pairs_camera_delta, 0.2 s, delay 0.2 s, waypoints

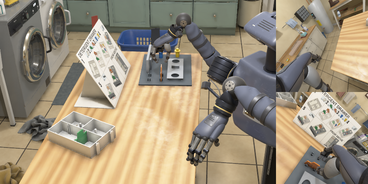R 114 -157 2055, 4 86 50, -99 -2 11, 26, tips 15 26 124, 24 67 125, 6 68 125, -10 40 66, -21 39 60. L 207 185 1334, 4 86 51, 80 -34 50, 96, tips 15 12 123, 21 -106 124, 4 -106 125, -13 -107 122, -28 -104 102. Base. Camera 1909, -4 -86 -51

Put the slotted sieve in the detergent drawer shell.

R: position x=+0 y=+3 z=+1 rotation rx=+0.3 ry=+0.1 rz=-0.1 grip=-1 thumb thumb_x=+0 thumb_y=+0 thumb_z=+0 index index_x=+0 index_y=+0 index_z=+0 middle middle_x=+0 middle_y=+0 middle_z=+0 ring ring_x=+0 ring_y=+0 ring_z=+0 little little_x=+0 little_y=+0 little_z=+0 | L: position x=+0 y=+0 z=-1 | base forward=+0 left=+0 turn_left=+0.0
